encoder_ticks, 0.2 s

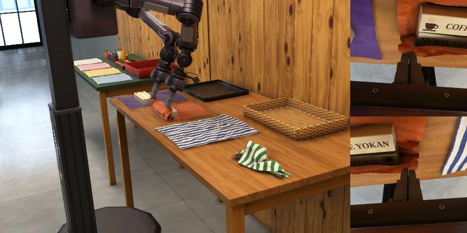R joints 73 24 -115 87 -69 10 -24, 320 -111 76, -45 1 -90, -5 -100 1, 1. L joints 73 17 -115 83 -70 11 -27, 326 79 76, -45 2 -89, -5 -100 1, 2. Torso joints 879. Base. Camera -367 -1773 588, 38 87 -30, 91 -41 -6
2878,2321,741,3043,1267,2157,1777,1,2878,2241,742,2988,1251,2174,1740,2,879,0,0,2048

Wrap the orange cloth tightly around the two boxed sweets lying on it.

2865,2255,727,2895,1228,2276,1690,2,2864,2170,721,2834,1209,2289,1655,4,879,0,0,2048
